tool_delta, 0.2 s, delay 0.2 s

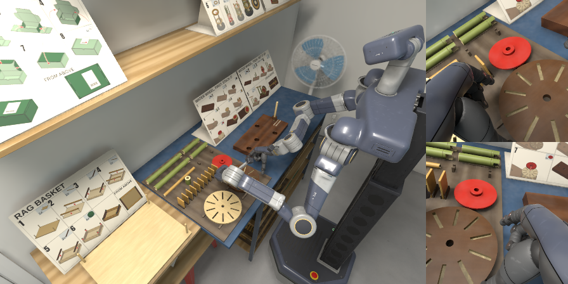R 188 923 832, -34 91 -24, -58 0 82, 72, tips 15 -12 123, 15 106 124, 6 44 75, -10 40 66, -21 39 59. L 60 923 741, 25 95 18, 58 0 -82, 70, tips 15 12 123, 15 -104 124, 7 -43 74, -10 -41 66, -21 -39 59. Base. Camera 990, -2 67 74, 100 2 0

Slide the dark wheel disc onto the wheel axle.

R490499521t500500500i500500500m500500500r500500500l500500501 L494500523500500500501t500500500i500498499m500500499r500500500l500500500 B500500500
